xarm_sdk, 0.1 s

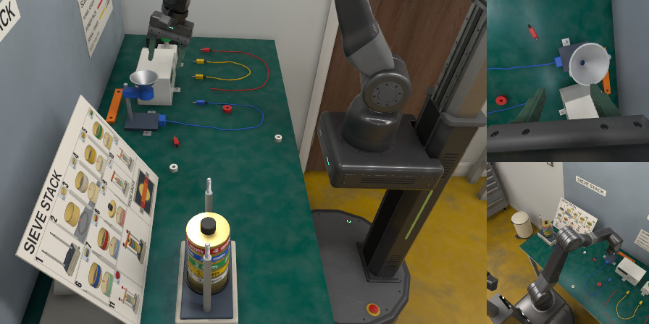R 636 -150 1010, 23 5 -97, 97 -12 23, 68. Base. Camera 485 902 1602, -7 -73 -68, -100 3 6
arm.set_servo_cartesian([636.4, -149.7, 1009.6, 166.8, -4.1, 84.2])
arm.set_gripper_position(525)
base.move(0.0, 0.0, 0.0)

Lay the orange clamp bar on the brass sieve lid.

arm.set_servo_cartesian([669.7, -176.8, 1000.1, 171.1, 3.5, 87.4])
base.move(0.1, 0.1, 0.0)
